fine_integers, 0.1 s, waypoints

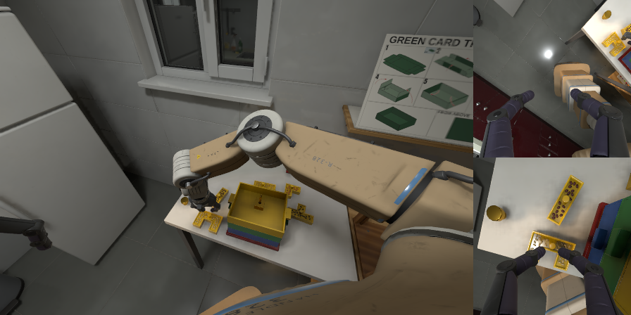R 445 -81 882, 18 -11 -98, -50 -86 0, 20, tips 0 -19 146, 0 17 146. L 341 266 1165, 0 0 -100, 0 -100 0, 59, tips 0 38 146, 0 -38 146. Base. Head -26 43. Camera 92 -34 1479, 66 -32 -68, -44 -90 0
44524,-8095,88188,29628,-7994,3093,1977,0,-1907,14594,0,1730,14645,34098,26583,116500,-31404,-2,36,5936,0,3845,14575,0,-3751,14643,0,0,0,-4502,7502

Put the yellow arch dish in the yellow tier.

44493,-8124,86862,29653,-7981,3217,2181,0,-1977,14613,0,1883,14692,34017,26559,116543,-31399,0,26,5908,0,3866,14576,0,-3758,14650,-116,7,-7,-4420,7561
